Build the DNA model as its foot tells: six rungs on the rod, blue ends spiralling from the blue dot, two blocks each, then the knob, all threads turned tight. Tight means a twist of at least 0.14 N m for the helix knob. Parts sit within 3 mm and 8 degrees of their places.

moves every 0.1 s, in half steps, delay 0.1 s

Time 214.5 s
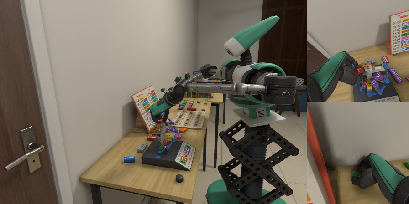C515 R499625650462585463430500572016t515525624i515568625m506544573r490540565l479539559e610545659 L505579469507592539598500483010t515471625i515437626m506455566r490458558l478459553e603535412

Rt500499501i500501501m500500501r500500501 L495466481l500500503
Rt500502500i500498500 L496458476m500500502l500500503
Rt501506499i501494499m500500498r500500498l501501498 L496460479m500500502r500500502l500500503
Rt500499500i500501500m500500501r499500500l500501500 L497476485m500500502
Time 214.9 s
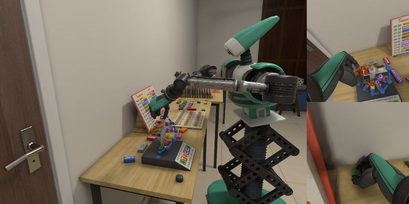C515 R499626650462585463430500572015t515525624i515568625m506543574r490540566l478539559e609546658 L504572465507592539598500483018t514476625i515430626m506456568r490458561l478460556e603535412

Rm500500501 L498490496m500500502r500500502
Rr500500501l500500501 L500498500m500500502r500500502l500500501
Lm500500502r500500502
Lm500500502r500500502
Lm500500502l501501501
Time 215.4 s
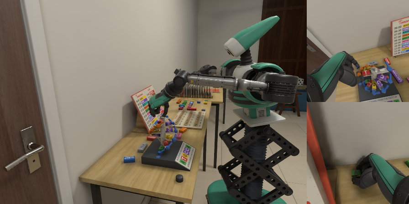C515 R499626650462585463430500572017t515524624i516569625m506543574r490540566l479539559e609546658 L503570464507592539598500483018t514476625i515430626m506456572r490458564l478460558e603534412

L501500498m500500502r500501501
Lr500501501
Lm500500502l500501501
Lr500501501
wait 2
Rt500505500i499496500 L513500480497502500500
R501502498 L528500458492506501500
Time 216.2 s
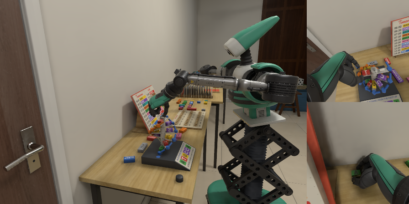C515 R499626650462585463430500572017t515524624i515569625m506543574r490540566l479539559e609546658 L504570463507592539598500482018t514476625i515430626m507456575r490460566l478461560e604534412

Ri500495500 L542500434488510503500
Rt500504500i501495500 L551506418485512503500
Ri501495500 L554522412482512504500
Rt500503500i501495500 L550540410482514504500
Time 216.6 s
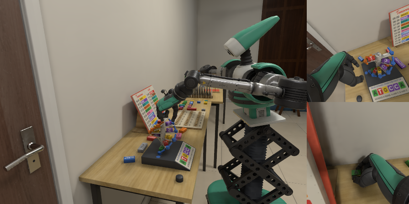C515 R499626650462585463430500572009t515530624i516563626m506543574r490540566l479539559e609546658 L513571448507595529597500475018t514476625i515430626m507456575r490460566l478461560e613538408

Rt499500500i500498500 L543560417482514504500
Rt500504499i500495498m500500499 L532576426481514505500
Rt500509498i501491497m500500497r500500497l500500497 L520590439481514505500e531522499
Rt500510497l501500497 L511598450482514506500e519520502
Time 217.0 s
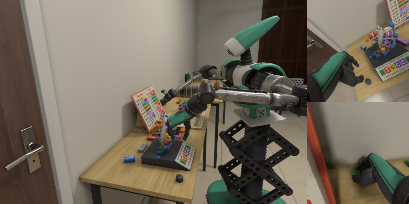C515 R499626650462585463430500572007t516530624i516561625m506543574r490540566l479539559e609546658 L522586430505599515594500465018t514476625i515430626m507456575r490460566l478461560e624544407

Rt500506498i501496499m500500497r500500497 L505598458484514508500
R499494502t500507498i501495499m500500497r500500497l501501498 L504588462484512508500
R502472501t500504499i500497499m500500497l500500498 L505572474488508506500
R504444501m500500497r500501497l500500498 L502548481492506504500
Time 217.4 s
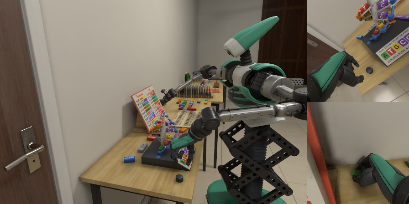C515 R499625650462585463430500572006t516531624i516561625m506544570r490540562l479540556e609546658 L523607421502600503590500456018t514476625i515430626m507456575r490460566l478461560e626547407

R513416500500496500500m500500497l500501498e539474512 L503524490
R524396499500494500500l500501499e552474515
R531386496497492500500
R535384497498492499500t500506498i501494498r500501499
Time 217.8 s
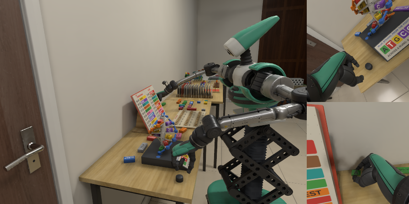C515 R502606650463585463429499570007t516531624i515561625m507544567r490541559l479541554e618541661 L523611419500600500589500455018t514476625i515430626m507456575r490460566l478461560e626546407

R534382499500492500500t500507498i501493498m500501498l500500499 L500500500
R534382496500492500500t500508498i501492498r499501498l500501498
R534382486500490500500t500509498i501492498m500501498
R533386470498490499500t501510497i502490497m500500498r500501498
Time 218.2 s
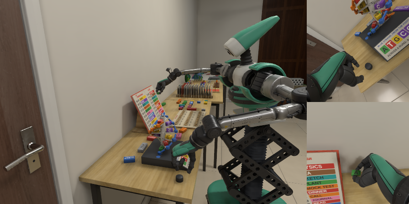C515 R510580649465585460425500566006t515531624i516560625m507545565r490542558l478541552e630541663 L523611419500600500589500455018t514476625i515430626m507456575r490460566l478461560e626546407

R527404443498492499500m500500498l500500499
R520426414500492500500t501511497i502489497r500501499
R510454393500492500500t500511497
R501480382500492500500
